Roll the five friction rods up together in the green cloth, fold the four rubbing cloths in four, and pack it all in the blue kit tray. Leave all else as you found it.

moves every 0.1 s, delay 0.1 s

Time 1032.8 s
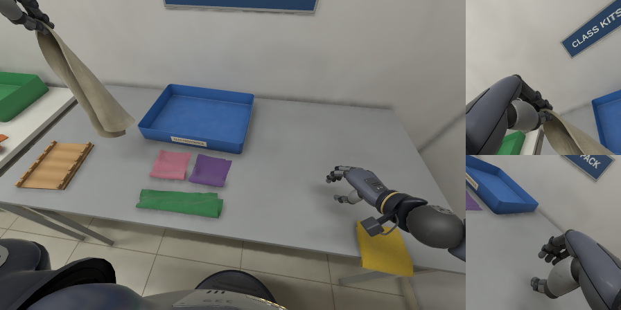C552 R575624314484594531480466592035t515522625i521572625m504572625r487573622l472575609e640558223 L404536359496585552506552415000t516460625i523447626m504449626r487454621l472451609e365544253 E510552

L511512503499502500500e499512509
L513511503499503500500e500508509
L516510503499503500500e500507510
L518508503500503500500e501506511
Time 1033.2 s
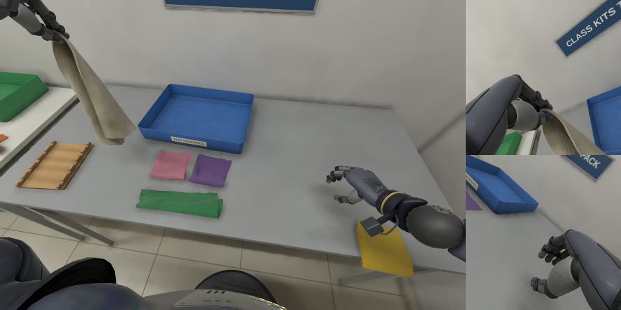C552 R575624314484594531480466592035t515522625i521572625m504572625r487573622l472575609e640558223 L409541360498586551504551414000t516460625i523447626m504449626r487454621l472451609e365548257 E510552

L519508503500504500500e502505511
L520507503499504500500
L520505503499504500500
L520503502500504500500e502501510
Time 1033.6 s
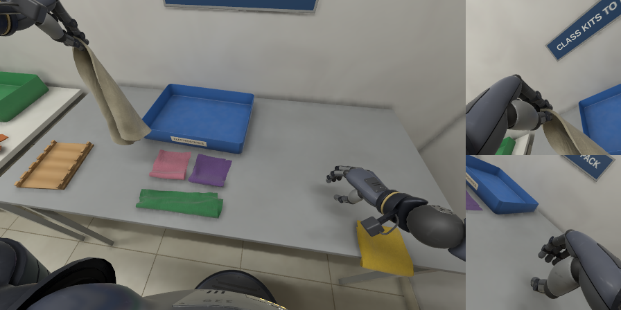C552 R575624314484594531480466592035t515522625i521572625m504572625r487573622l472575609e640557223 L418545361501586551499551414000t516460625i523447626m504449626r487454621l472451609e366550263 E510552

L520503501500505500500e503500510
L519502500500504500500
L517501500500504500500
L515499500500504500500
